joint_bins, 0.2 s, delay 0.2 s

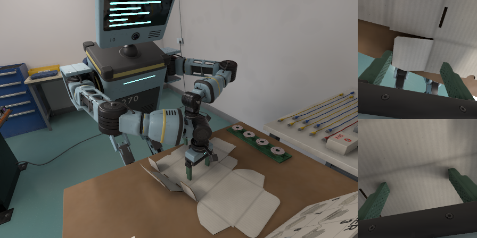R joints 111 1 -102 60 -85 79 -127, 553 8 15, -10 -1 -100, 8 -100 0, 100. L joints 112 38 -102 124 77 -77 92, 386 121 38, 1 -5 -100, 8 -100 6, 82. Torso joints 392. Base. Camera 1008 -389 575, -72 51 -46, 61 79 -9

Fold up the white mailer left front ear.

128 128 128 128 128 128 128 232 130 128 133 129 133 129 128 161 128 128 128 128
